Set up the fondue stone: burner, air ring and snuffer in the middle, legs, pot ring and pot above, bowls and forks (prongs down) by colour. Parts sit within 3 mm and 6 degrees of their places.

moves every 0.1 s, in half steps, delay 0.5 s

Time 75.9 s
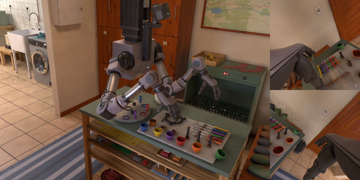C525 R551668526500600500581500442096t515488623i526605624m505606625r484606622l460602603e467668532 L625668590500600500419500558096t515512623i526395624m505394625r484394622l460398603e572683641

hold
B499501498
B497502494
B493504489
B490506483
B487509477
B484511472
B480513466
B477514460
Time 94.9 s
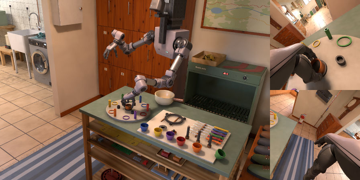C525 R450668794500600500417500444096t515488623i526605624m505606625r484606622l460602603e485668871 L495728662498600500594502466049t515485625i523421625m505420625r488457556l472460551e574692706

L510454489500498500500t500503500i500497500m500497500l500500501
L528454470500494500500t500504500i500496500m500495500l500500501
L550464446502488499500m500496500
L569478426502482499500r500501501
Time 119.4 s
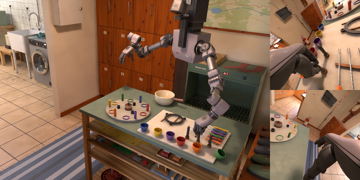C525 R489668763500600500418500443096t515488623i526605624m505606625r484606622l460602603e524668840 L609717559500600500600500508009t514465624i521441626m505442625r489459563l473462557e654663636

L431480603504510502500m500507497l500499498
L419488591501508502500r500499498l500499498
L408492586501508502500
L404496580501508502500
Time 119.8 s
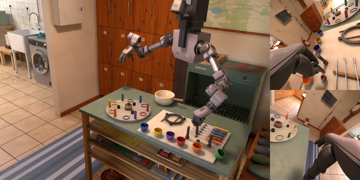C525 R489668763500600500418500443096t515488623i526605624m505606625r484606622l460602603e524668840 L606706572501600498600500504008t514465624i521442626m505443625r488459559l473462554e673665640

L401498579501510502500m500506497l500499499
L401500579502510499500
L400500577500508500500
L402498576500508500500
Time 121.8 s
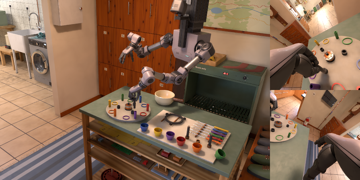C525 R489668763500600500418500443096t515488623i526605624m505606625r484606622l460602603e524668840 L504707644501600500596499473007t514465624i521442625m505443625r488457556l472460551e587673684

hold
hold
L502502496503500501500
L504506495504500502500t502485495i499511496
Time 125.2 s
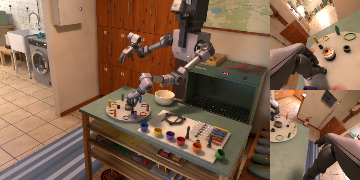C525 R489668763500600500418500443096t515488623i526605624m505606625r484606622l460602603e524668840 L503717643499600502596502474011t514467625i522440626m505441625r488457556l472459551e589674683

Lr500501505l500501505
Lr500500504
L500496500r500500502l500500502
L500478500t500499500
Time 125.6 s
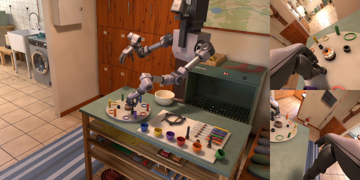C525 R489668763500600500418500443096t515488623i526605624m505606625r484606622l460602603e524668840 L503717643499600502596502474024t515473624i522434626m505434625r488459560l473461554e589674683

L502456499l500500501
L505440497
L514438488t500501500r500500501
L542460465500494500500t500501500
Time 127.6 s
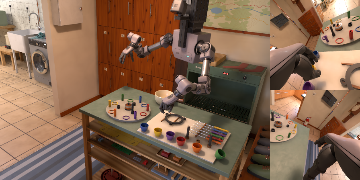C525 R489668763500600500418500443096t515488623i526605624m505606625r484606622l460602603e524667840 L566703594499600501600501509026t515474624i522433626m505433625r489460566l473462559e641682650

L601500420500484500500
L597500422500484500500
L597500422499482498500
L597500425499484498500
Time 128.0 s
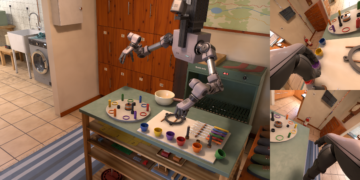C525 R489668763500600500418500443096t515488623i526605624m505606625r484606622l460602603e524667840 L588704577499600501598500521026t515474624i522433626m505433625r489460566l473462559e659673643

L588502430499486498500
L564510448497488499500
L540520467499492498500
L519520485
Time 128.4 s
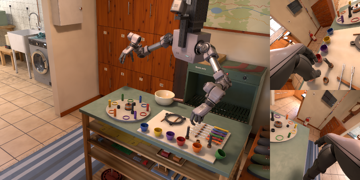C525 R489668763500600500418500443096t515488623i526605624m505606625r484606622l460602603e524667840 L610704560500600501594500533026t515474624i522433626m505433625r489460566l473462559e668664638

L504510495
L500504500
hold
hold
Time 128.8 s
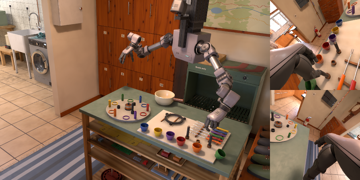C525 R489668763500600500418500443096t515488623i526605624m505606625r484606622l460602603e524668840 L625706548500600501591500541026t515474624i522433626m505433625r489460566l473462559e664658634

hold
L498516501498500501500
L497532499
L498544501
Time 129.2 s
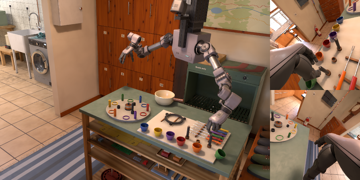C525 R489668763500600500418500443096t515488623i526605624m505606625r484606622l460602603e524668840 L625707548500600501591500541026t515474624i522433626m505433625r489460566l473462559e663658634

L499544498t500499500i500502500m500501500
L500540500t500496500i499506500m500505500
L500528500
L500518500t500496500i499506500m500505500
L500508500t500496500i499506500m500505500
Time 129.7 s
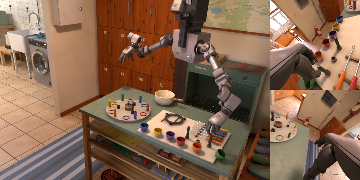C525 R489668763500600500418500443096t515488623i526605624m505606625r484606622l460602603e524668840 L625712548500600500591500541026t515474624i522433626m505433625r489460566l473462559e661659635

Li499506499m500505500
Lt500496500m500505500
L500500500t500501500i500501499m500505500
Lm500505500
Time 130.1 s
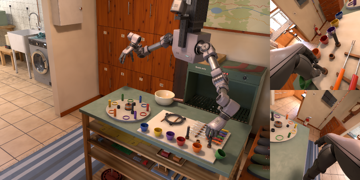C525 R489668763500600500418500443096t515488623i526605624m505606625r484606622l460602603e524668840 L625719548500600500591500541017t515470624i522439626m505438625r489460566l473462559e657660634

Lt501494499i500503499m500501499
Lt501487497i500505499m500502498r500500497l500500498
L500498500t501487497
L500480500t501488497i499507498m500504498r500500497l500500497
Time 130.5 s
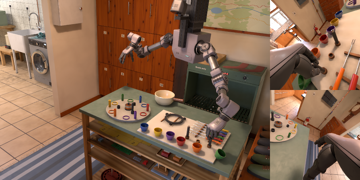C525 R489668763500600500418500443096t515488623i526605624m505606625r484606622l460602603e524668840 L625720548500600500591500541011t515469625i521443626m505443625r489460566l473462559e657660634

L501460502m500505497r500500497
L500454522t501488496i499508497m500506497r500500497l500500498
L494460549500504500500t501487496r500500497l500500498
L488478577500508500500t502486495i499509497m500506497r500500497l500500498
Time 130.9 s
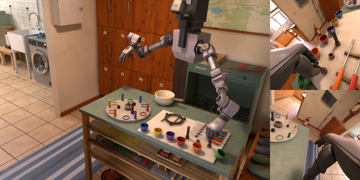C525 R489668763500600500418500443096t515488623i526605624m505606625r484606622l460602603e524668840 L625720548500600500591500541009t515467624i521443626m505444625r489460565l473462558e657660634

L482488590499508503500t502485495m500507497l500499498
L471492602501510502500r500499497l500499498
L456490608503510501500i499509496l500499498
L437488598504510502500l500499498
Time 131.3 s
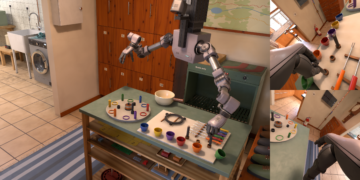C525 R489668763500600500418500443096t515488623i526605624m505606625r484606622l460602603e524668840 L625712551500600499591500541008t515467624i521443625m505444625r489460561l473462556e672662638

L419486589502512503500r500499499
L406490568501510502500
L395492552501510502500
L394494538501510502500
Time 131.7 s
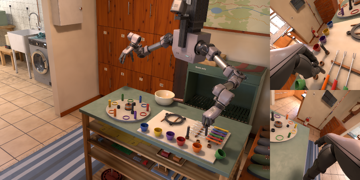C525 R489668763500600500418500443096t515488623i526605624m505606625r484606622l460602603e524668840 L620709571501600499594500535008t515467624i521443626m505444625r488459557l473461553e694649642

L402496526500510500500
L424498516
L447498511500504500500
L473500506
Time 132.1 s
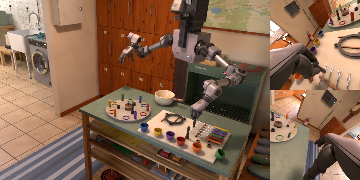C525 R489668763500600500418500443096t515488623i526605624m505606625r484606622l460602603e524668840 L602707588500600500596500528008t514467624i521443625m505444625r488458556l472461551e686665645

L489500502
hold
hold
hold
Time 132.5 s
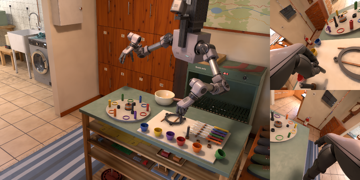C525 R489668763500600500418500443096t515488623i526605624m505606625r484606622l460602603e524668840 L583706594500600500598500522008t514467624i521443625m505444625r488458556l472461551e663681649

hold
B500498498
B499488486
B498474468
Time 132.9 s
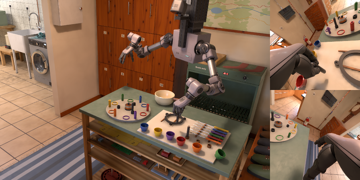C525 R489668763500600500418500443096t515488623i526605624m505606625r484606622l460602603e524668840 L580706594500600500598500521008t514467624i521443625m505444625r488458556l472461551e661682650

B497462454
B497458449
B497461453
B498474468
B499490488
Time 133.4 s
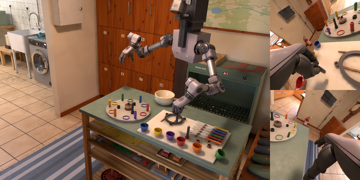C525 R488669769500600500416500446096t515488623i526605624m505606625r484606622l460602603e525668850 L574706598500600500598500518008t514467624i521443625m505444625r488458556l472461551e653682653

hold
hold
hold
hold
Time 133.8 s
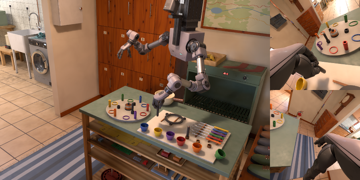C525 R481668805500600500409500458096t515488623i526605624m505606625r484606622l460602603e529667877 L542707624500600501600500504008t515467624i521443625m505444625r488458556l472461551e630682665

hold
L487498520500502500500
L471498543500506500500
L453498571500508500500
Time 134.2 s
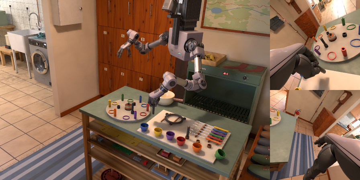C525 R482668807500600500409500459096t515488623i526605624m505606625r484606622l460602603e530668877 L541706625500600500600500503008t514467624i521443625m505444625r488458556l472461551e631682665

L443498588500510500500
L432498601500512500500
L430498605500512500500
L430496608500512500500
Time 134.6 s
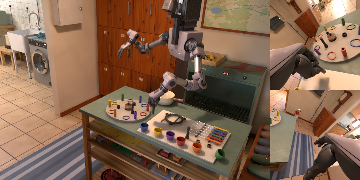C525 R482668807500600500409500459096t515488623i526605624m505606625r484606622l460602603e529668877 L539706627500600500600500502008t514467624i521443625m505444625r488458556l472461551e627684667

L430496608500512500500
L431498603500512500500
L436500596500512500500
L455510570499510498500
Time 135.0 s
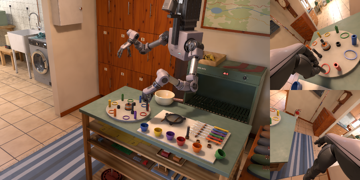C525 R482668807500600500409500459096t515488623i526605624m505606625r484606622l460602603e529668877 L526706647499600500600501494008t514467624i521443625m505444625r488458556l472461551e610694684

L472520542
L487518520500502500500
L497510507
L501504497
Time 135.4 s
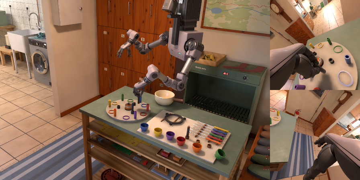C525 R482668807500600500409500459096t515488623i526605624m505606625r484606622l460602603e529668877 L511706670499600500599501485008t514467624i521443625m505444625r488458556l472461551e591696706

hold
hold
hold
hold
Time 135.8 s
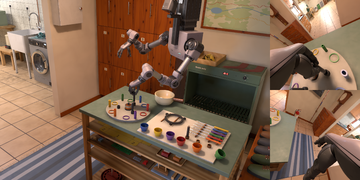C525 R482668807500600500409500459096t515488623i526605624m505606625r484606622l460602603e529668877 L505709679500600500598500482008t514467624i521443625m505444625r488458556l472461551e588696713

L500500500
L502504499501500502500
L504508499503500501500
L504508499503500501500
L500510500
L500510500t503485495i499510496m500506497r500499500l500499499
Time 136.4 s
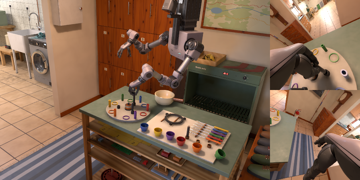C525 R482668807500600500409500459096t515488623i526605624m505606625r484606622l460602603e529668877 L505710678500600500598500482008t514467624i521443625m505444625r488458556l472461551e588696712

L500508500
L500508500
L500508500
L500510500
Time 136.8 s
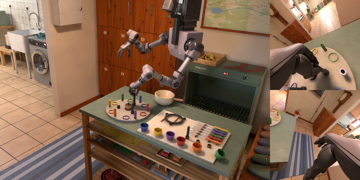C525 R482668807500600500409500459096t515488623i526605624m505606625r484606622l460602603e529668877 L506711678499600501598501482008t514467624i521443625m505444625r488458556l472461551e590696712

L500510500
L500510500
L500510500
L500508500
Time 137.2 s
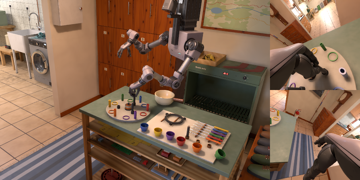C525 R482668807500600500409500459096t515488623i526605624m505606625r484606622l460602603e529668877 L506714678499600501598501482008t515467624i521443625m505444625r488457556l472460550e591697712

L500508500
L499506498
hold
hold
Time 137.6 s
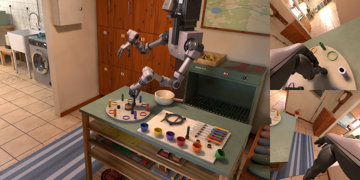C525 R482668807500600500409500459096t515488623i526605624m505606625r484606622l460602603e529668877 L506716678499600501598501482008t515467624i521443625m505444625r488457556l472460550e591697712

hold
Lt501490498i499507498m500504499
L500502500500498500500t500498500i500502500m500501500
Lt500501500i500499500m500499500
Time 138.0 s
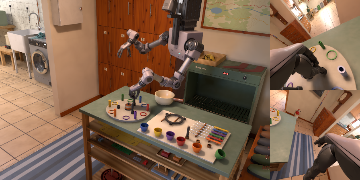C525 R482668807500600500409500459096t515488623i526605624m505606625r484606622l460602603e529668877 L506717678499600501598501482008t515467624i521444625m505445625r488457556l472460550e592698712

L501502502
Lt500500499i500499499m500499499
Lt500500499i500499500m500499500
Lt500503500i500496500m500496500
Lt500507500i501491500m500490500r500502504l500501503
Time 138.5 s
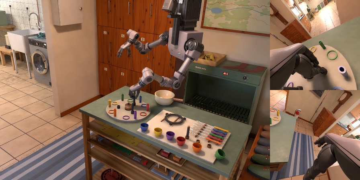C525 R482668807500600500409500459096t515488623i526605624m505606625r484606622l460602603e529668877 L506717678499600501598501483010t515468625i521443626m505444625r488457556l472460550e592698712

Lt500506500i501493500r500501505l501503505
Lt500502500r500501505l501502506
Lt500499500r500501505l500501505
Lr500501504l500500504
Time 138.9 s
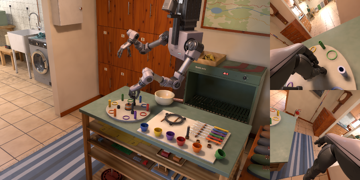C525 R482668807500600500409500459096t515488623i526605624m505606625r484606622l460602603e529668877 L506718678499600501598501483013t515470624i522441625m505442625r488457556l472460550e592698713

L500496500r500501504
L500478500
L499454498
L501438494
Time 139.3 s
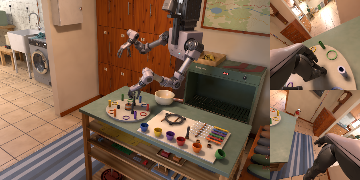C525 R482668807500600500409500459096t515488623i526605624m505606625r484606622l460602603e529668877 L506718678499600501598501482026t515474624i522434625m505433625r489459562l473462557e592698713

L510438486i500499500
L533458459500498500500
L557482430500494500500
L574496409500492500500
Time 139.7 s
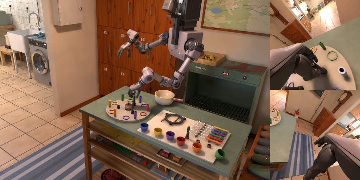C525 R482668807500600500409500459096t515488623i526605624m505606625r484606622l460602603e529668877 L506713678499600501598501482025t515474624i522434625m505433625r489460566l473462559e590697712

L578500404500492500500
L580500403502492499500
L578500404502490499500
L579500401500490500500
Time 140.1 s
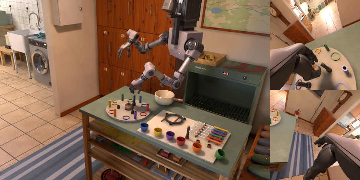C525 R482668807500600500409500459096t515488623i526605624m505606625r484606622l460602603e530668877 L513703670499600501599501485026t515474624i522433625m505433625r489460566l473462559e594696702

L580500400500490500500
L580500403500490500500
L580500403500492500500
L580500403498492501500
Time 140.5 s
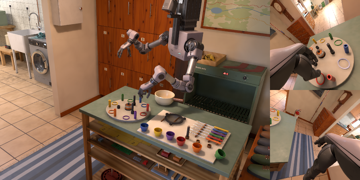C525 R482668807500600500409500459096t515488623i526605624m505606625r484606622l460602603e530667877 L530703649499600501600501491026t515474624i522433625m505433625r489460566l473462559e617692678

L580498400498490501500
L579500401499490498500
L579500401499490498500
L580498403500492500500
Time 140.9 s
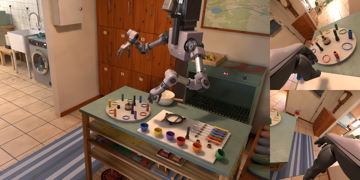C525 R482668807500600500409500459096t515488623i526605624m505606625r484606622l460602603e530667877 L547703627500600501600500498026t515474624i522433625m505433625r489460566l473462559e641676660

L580498403500492500500
L580500400500490500500
L579500401499490498500
L574498409497492499500
